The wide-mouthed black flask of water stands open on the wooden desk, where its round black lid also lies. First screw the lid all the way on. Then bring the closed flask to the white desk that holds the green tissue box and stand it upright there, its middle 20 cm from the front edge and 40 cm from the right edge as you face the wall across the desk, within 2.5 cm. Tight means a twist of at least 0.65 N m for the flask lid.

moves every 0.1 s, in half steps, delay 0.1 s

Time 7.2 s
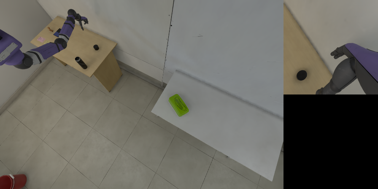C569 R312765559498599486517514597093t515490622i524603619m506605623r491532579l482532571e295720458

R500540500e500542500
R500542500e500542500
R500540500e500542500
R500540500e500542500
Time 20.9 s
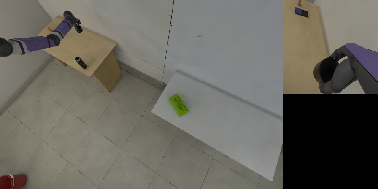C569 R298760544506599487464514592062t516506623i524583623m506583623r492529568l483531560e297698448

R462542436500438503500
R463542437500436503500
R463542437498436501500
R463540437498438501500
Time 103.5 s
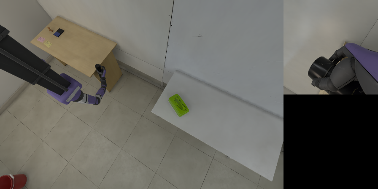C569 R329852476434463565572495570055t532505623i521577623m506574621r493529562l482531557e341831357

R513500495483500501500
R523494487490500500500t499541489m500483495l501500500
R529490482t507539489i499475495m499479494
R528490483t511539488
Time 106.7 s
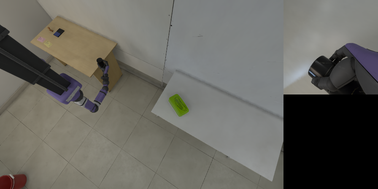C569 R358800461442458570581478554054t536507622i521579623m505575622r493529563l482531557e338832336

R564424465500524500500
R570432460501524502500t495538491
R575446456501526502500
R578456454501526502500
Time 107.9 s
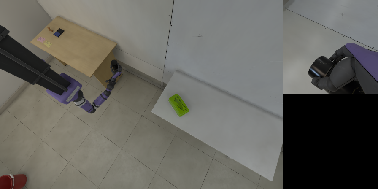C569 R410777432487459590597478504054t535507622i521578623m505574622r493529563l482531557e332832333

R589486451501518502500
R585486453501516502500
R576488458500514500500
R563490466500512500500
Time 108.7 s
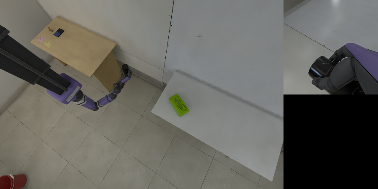C569 R437774417503458591596478486055t534507622i521578623m505575622r493529563l482531557e341832341

hold
hold
hold
hold
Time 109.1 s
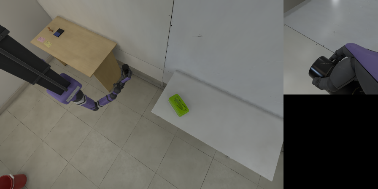C569 R437773417504458591596478486055t534507623i521578623m504575621r493529563l482531557e341832341

B497500500
B494500500
B490500500
B486500500
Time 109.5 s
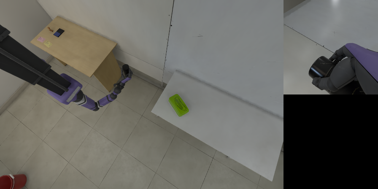C569 R439773416504458591596478486055t534507623i521578623m504575621r493529563l482531557e342832340

B481500500
B477500500
B473500500
B470500500
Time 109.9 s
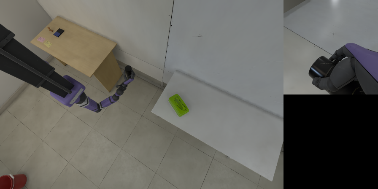C569 R446773411504458591596478486055t534507623i521578623m504575621r493529563l482531557e349832336

B467500500
B463500500
B459500500
B456500500
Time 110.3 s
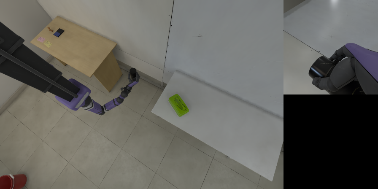C569 R458773404504458591597478486055t534507623i521578623m504575621r493529563l482531557e360832329

B453500500
B449500501
B446500501
B444500500
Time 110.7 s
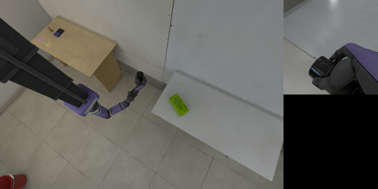C569 R476773393504458591597478486055t534507623i521578623m504575621r493529563l482531557e377832319

B441500500
B438500500
B436500500
B434500500
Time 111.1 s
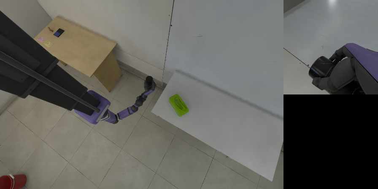C569 R498773380504458591597478486055t534507623i521578623m504575621r493529563l482531557e399832305

B432500500
B430500500
B428500500
B426500500
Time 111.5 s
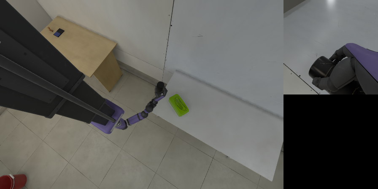C569 R523773364504458591597478486055t534507623i521578623m504575621r493529563l482531557e423832290

B425500500
B425500501
B424500501
B423500500
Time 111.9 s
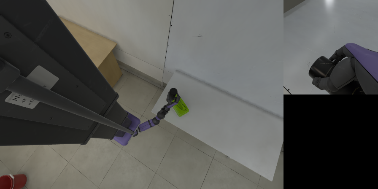C569 R550773348503458591597478486055t533507623i521578623m504575621r493529563l482531557e451832274

B422500500
B422500500
B422500500
B423500500
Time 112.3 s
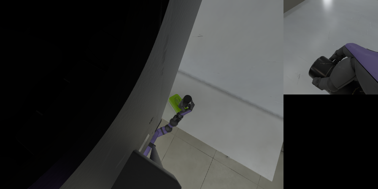C569 R578773331503458591597478486055t533507623i521578623m504575621r493529563l482531557e479832257

B423500500
B423500500
Rt494539490 B424500501
B425500501
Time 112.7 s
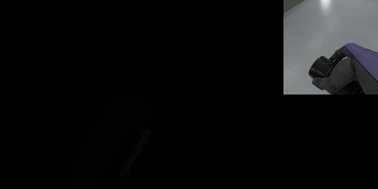C569 R606773313503458591597478486055t533507623i521578623m504575621r493529563l482531557e507832239

B427501500
B428501500
B429500500
B431500500
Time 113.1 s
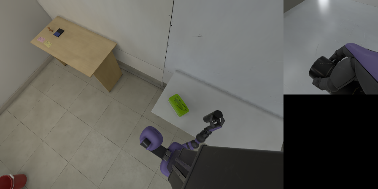C569 R633774297503458591597478486055t533507623i521579623m504575621r493529563l482531557e534832223

B433500500
B436500500
B438500500
B440500500
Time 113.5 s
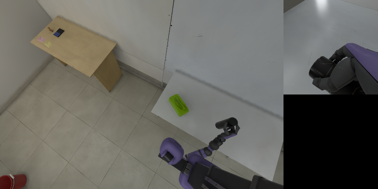C569 R657773283503458591597478486055t532507623i521579623m504575621r493529563l482531557e558832208

B443500501
Rt496539490m501483493 B446501501
B449501500
R498498501 B452500500
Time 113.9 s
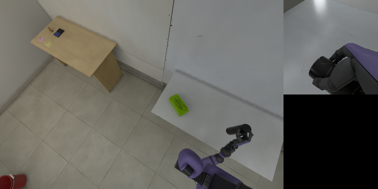C569 R677773270503458591597478487055t532507623i521579623m505575621r493529563l482531557e579832195

B455500500
B458500500
B462500500
B466500500
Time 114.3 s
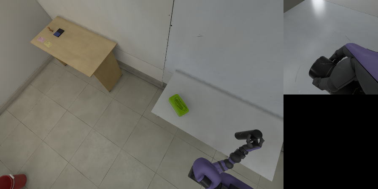C569 R693774260503458591597478487055t532507623i521579623m505575621r493529563l482531557e596832185

B469500500
B473500500
B477500500
B481500500
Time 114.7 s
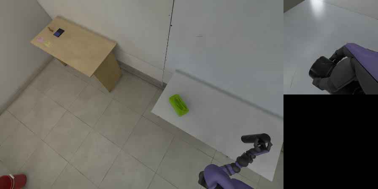C569 R704773254503458591597478487055t532507623i521579623m505575621r493529563l482531557e607832178

B484500500
B488500500
Rt497539490 B493500500
B497500500
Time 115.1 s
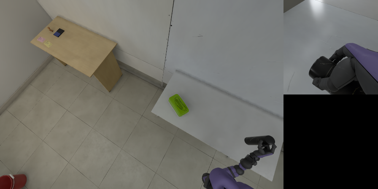C569 R709773250503458591597478487055t532507623i521579623m505575621r493529563l482531557e613832174

hold
hold
R498506507
R491518512
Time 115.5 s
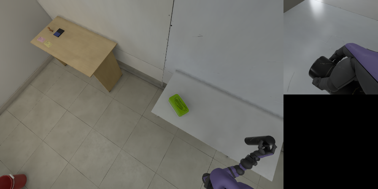C569 R709774250503458591597478487055t533507623i521578623m505575621r493529563l482531557e614832174

R484538522500500497500
R479554529
R477566536500500497500
R474572538500500497500
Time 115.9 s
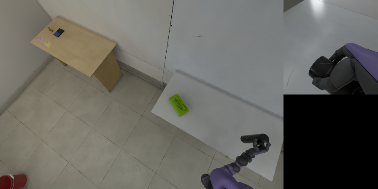C569 R706783255502458591596476487055t533507623i521578623m505575621r493529563l482531557e611832173

R476576534500500497500
R481576528500500497500
R489570519500500497500
R496560511500498497500
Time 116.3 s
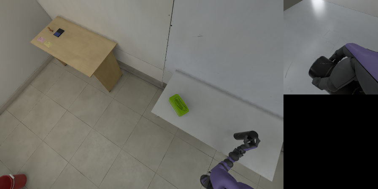C569 R701800262502458591596474486055t534507623i521578623m505575621r493529563l482531557e609832171

R499540506500498497500
R500522503
R501508502
hold
